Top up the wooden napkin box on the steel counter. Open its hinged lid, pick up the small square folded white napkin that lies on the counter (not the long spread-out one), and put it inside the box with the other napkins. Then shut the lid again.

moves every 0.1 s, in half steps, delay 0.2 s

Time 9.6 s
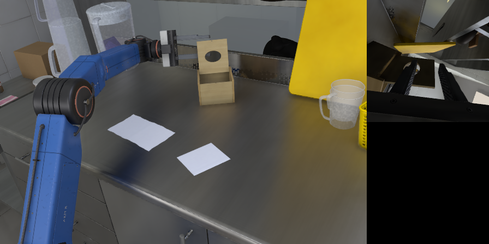C532 R510612544597494475502404529050

R410490452500500500497
R428494424501498511500
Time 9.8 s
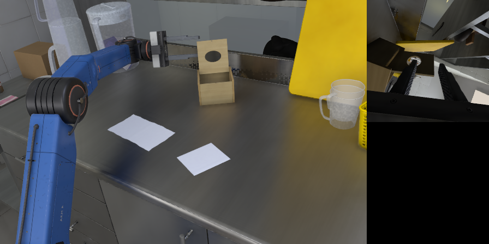C532 R500612542597494475502404529050

R450504405502496523500
R479514390502494538497
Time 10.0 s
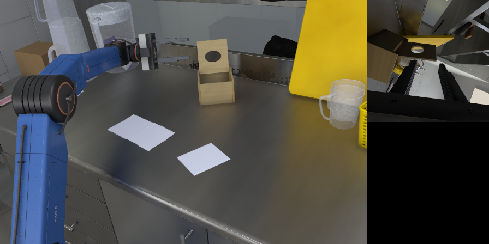C532 R492612535597496476503404529048

R502526384503492549500
R513528381503490555497
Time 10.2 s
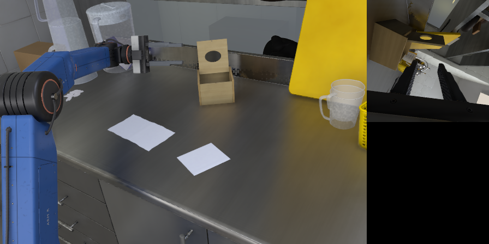C532 R489613524597508478514405530045

R515530382502488559500
R514530383502488559500
